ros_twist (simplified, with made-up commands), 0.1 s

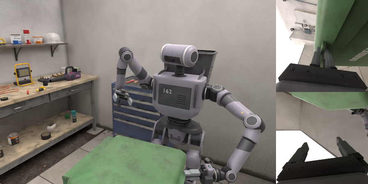R 349 -270 1099, 75 66 -5, -63 69 -35, 94. L 514 212 854, 51 -86 -2, 0 2 -100, 15. Camera 1294 368 1522, -83 -47 -30, -49 87 1

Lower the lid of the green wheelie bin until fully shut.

right_twist: {linear: {x: 0.000, y: 0.000, z: 0.000}, angular: {x: 0.00, y: 0.00, z: 0.00}}
right_gripper: {position: 0.094}
left_twist: {linear: {x: 0.000, y: 0.004, z: -0.034}, angular: {x: 0.00, y: 0.00, z: 0.00}}
left_gripper: {position: 0.015}
